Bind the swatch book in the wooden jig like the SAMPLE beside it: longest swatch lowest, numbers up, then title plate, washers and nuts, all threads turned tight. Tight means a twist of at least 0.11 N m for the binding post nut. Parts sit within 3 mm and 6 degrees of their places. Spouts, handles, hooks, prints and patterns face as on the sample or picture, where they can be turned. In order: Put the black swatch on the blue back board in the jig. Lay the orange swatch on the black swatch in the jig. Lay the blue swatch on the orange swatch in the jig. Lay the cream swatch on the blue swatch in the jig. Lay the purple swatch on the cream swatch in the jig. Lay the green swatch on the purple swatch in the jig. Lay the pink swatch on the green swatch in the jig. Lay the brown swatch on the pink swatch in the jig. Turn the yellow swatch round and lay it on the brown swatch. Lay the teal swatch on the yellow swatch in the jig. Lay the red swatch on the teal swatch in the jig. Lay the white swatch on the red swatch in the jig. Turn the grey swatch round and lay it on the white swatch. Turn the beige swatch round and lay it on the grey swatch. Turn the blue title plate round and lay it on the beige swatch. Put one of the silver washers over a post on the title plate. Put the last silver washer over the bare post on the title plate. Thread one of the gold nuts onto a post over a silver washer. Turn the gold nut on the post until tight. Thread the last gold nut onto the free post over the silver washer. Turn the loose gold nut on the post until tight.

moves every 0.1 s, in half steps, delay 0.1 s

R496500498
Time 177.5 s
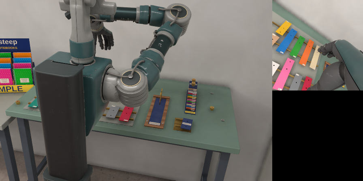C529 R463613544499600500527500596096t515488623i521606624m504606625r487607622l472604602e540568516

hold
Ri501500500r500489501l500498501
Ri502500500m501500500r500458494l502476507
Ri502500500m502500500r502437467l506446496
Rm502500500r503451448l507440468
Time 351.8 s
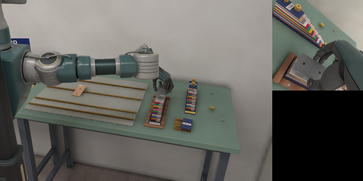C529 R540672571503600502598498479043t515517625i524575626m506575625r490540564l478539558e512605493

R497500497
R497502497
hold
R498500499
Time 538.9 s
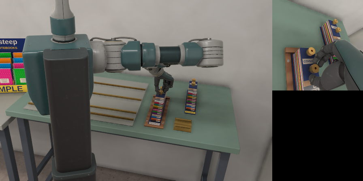C529 R538672567500600500573500568025t515527624i523567625m506566625r490540566l478539560e568589490

hold
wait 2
Rt500502500i500498500m500498500
Rt500508500i500492500m500496500
Rt500504500i500490500
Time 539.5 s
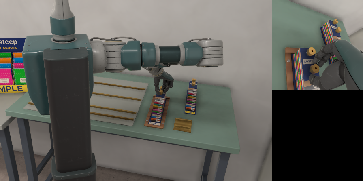C529 R538672567500600500573500568020t515530624i524564625m506564625r490540566l478539560e568589490

Rt500504500i500495500m500496500
R498500499t500499500i500501500m500496501
Rm500496500
Rt500504499i499495499m500500499
Rt501509498i499493498m500498498r500500498l500500498
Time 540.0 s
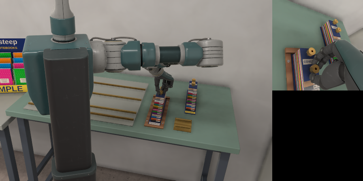C529 R538672567500600500573500568016t515530624i524562626m506560625r490540566l478539560e568589490

R498498499500504500500r500500497l501500497
R498500499500524500500t501509498m500497499r500500497
R496502498502550501500i499494499r500500497l501501497
R497502501500576500500r500500497
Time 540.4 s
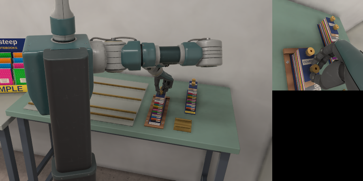C529 R538672567499600500585500553013t514532624i524561626m506560625r490540562l479540556e568591495

R497500501500594500500t502509497i499493498m500497499r500500497l500500498
R498502499498604499500t503511497m500496499r500500497l500500498
R498500499498606499500t504512496i499493497m500496498l500500498e477512579
R498500499498606499500r500501497l500501498
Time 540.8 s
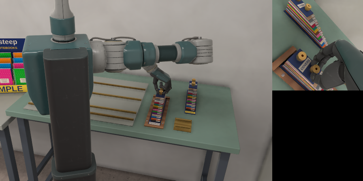C529 R538672567500600500598500482012t513532624i524560625m506560625r490540559l479540553e563595512

R498500499500606500500l500501498
R499500497500606500500i498493498
R499500497499606502500e488500528
R499500497499606502500r500502499l500501499
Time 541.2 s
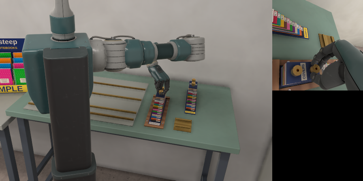C529 R539673567500600500556500417012t514532624i524560625m506560624r490541557l478541552e559596521

R499498497500604500500
R499500497500604500500
R499500497500604500500
R499498497502604501500
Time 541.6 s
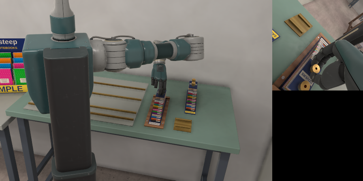C529 R539673567501600500480500402012t514533624i524560625m506560624r490543556l478542551e560596520

R500498496502604501500
R502498496501606503500
R500498496499606502500
R500500496500604500500
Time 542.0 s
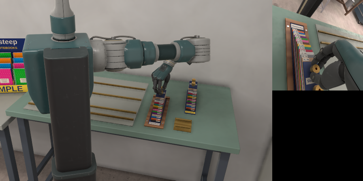C529 R539673567500600500416500446012t514533624i524560625m506560624r490543556l478542551e564594509

R500500496500604500500e522480424
R498498495502604501500
R498498495502604501500e514480412
R498500495500606500500t504512496m500497499r499501500
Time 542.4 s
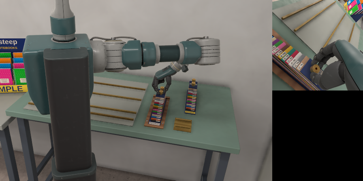C529 R539673567500600500402500521012t514533624i524560625m506560624r490543556l478542551e568589492

R497500497500602500500
R497498497501584498500e500472445
R497498497501562498500t503509498i498493498
R494498498502534501500t501503500i499498500m500499500
